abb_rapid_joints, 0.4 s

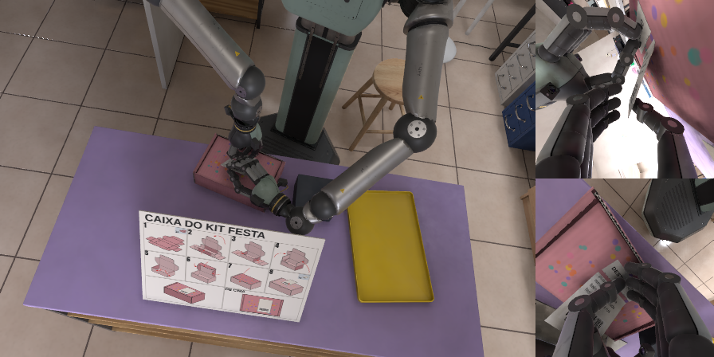R joints 97 15 -114 100 -66 3 21, 485 -46 908, 0 1 -100, -89 46 0, 0, tips 0 -8 142, 23 8 145, 0 9 145, -23 9 145. L joints 65 24 -99 57 -8 70 21, 565 -34 951, -28 -96 -7, 50 -9 -86, 12, tips 0 17 146, 23 -13 147, 0 -13 147, -23 -13 146. Torso joints 786. Base. Camera 1018 170 1899, -44 -10 -89, -42 90 10
T_ROB_R: MoveAbsJ [96.9,15.4,-114.5,99.7,-66.0,2.6,21.0], vmax, fine, tool0;
T_ROB_R: g_MoveTo 0.0;
T_ROB_R: Set_thumb [0.0,-7.9,141.9];
T_ROB_R: Set_index [23.0,8.3,145.1];
T_ROB_R: Set_middle [0.0,8.8,144.6];
T_ROB_R: Set_ring [-23.0,8.8,144.5];
T_ROB_L: MoveAbsJ [64.6,24.2,-99.3,56.6,-8.3,69.6,21.1], vmax, fine, tool0;
T_ROB_L: g_MoveTo 12.1;
T_ROB_L: Set_thumb [0.0,16.7,145.9];
T_ROB_L: Set_index [23.0,-13.1,146.9];
T_ROB_L: Set_middle [0.0,-13.2,146.6];
T_ROB_L: Set_ring [-23.0,-12.9,146.4];
Set_torso [785.8];
Set_base [0.0,0.0,0.0];

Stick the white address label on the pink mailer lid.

T_ROB_R: MoveAbsJ [96.2,15.0,-115.0,98.9,-65.7,2.3,20.8], vmax, fine, tool0;
T_ROB_R: g_MoveTo 4.7;
T_ROB_R: Set_thumb [0.0,-12.2,144.0];
T_ROB_R: Set_index [23.0,10.5,146.1];
T_ROB_R: Set_middle [0.0,10.9,146.7];
T_ROB_R: Set_ring [-23.0,10.0,145.7];
T_ROB_L: MoveAbsJ [64.3,24.5,-97.6,55.4,-8.1,68.3,21.7], vmax, fine, tool0;
T_ROB_L: g_MoveTo 8.2;
T_ROB_L: Set_thumb [0.0,12.8,143.9];
T_ROB_L: Set_index [23.0,-12.7,146.9];
T_ROB_L: Set_middle [0.0,-12.5,147.0];
T_ROB_L: Set_ring [-23.0,-12.4,146.8];
Set_base [0.1,0.0,0.0];
